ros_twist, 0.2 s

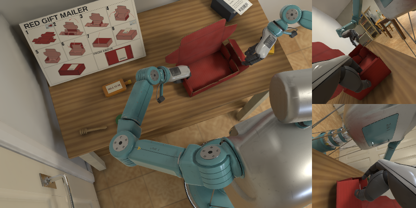R 396 -130 902, 21 48 -85, -67 71 23, 21, tips 15 22 124, 15 72 125, 6 44 74. L 441 111 824, 1 -26 -96, 0 96 -26, 0, tips 16 -35 124, 16 -54 124, 6 -46 63. Base. Camera 41 438 2139, 26 -13 -96, -42 -91 1

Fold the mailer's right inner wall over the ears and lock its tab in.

right_twist: {linear: {x: 0.036, y: -0.053, z: -0.031}, angular: {x: 0.40, y: 0.49, z: -0.31}}
right_gripper: {position: 0.015}
right_thumb: {thumb_x: -0.001, thumb_y: 0.017, thumb_z: -0.006}
right_index: {index_x: 0.005, index_y: -0.053, index_z: -0.010}
right_middle: {middle_x: 0.000, middle_y: 0.000, middle_z: -0.008}
left_twist: {linear: {x: 0.000, y: 0.000, z: 0.000}, angular: {x: 0.00, y: 0.00, z: 0.00}}
left_gripper: {position: 0.000}
left_thumb: {thumb_x: 0.000, thumb_y: 0.000, thumb_z: 0.000}
left_index: {index_x: 0.000, index_y: 0.000, index_z: 0.000}
left_middle: {middle_x: 0.000, middle_y: 0.000, middle_z: 0.000}
cmd_vel: {linear: {x: 0.000, y: 0.000}, angular: {z: 0.00}}
